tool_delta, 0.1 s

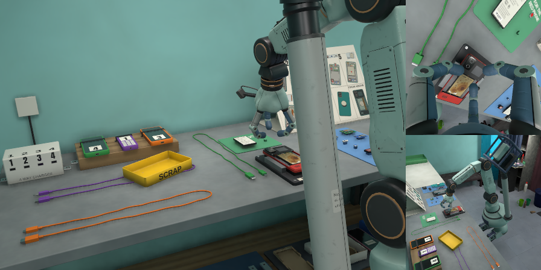R 174 355 1039, 2 97 23, 86 -13 50, 38, tips 0 -27 132, 23 14 132, -23 14 132. Base. Camera 440, -2 32 95, 100 6 0

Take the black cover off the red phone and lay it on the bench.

R499500513501487509501i500500500m500500500 B500500500
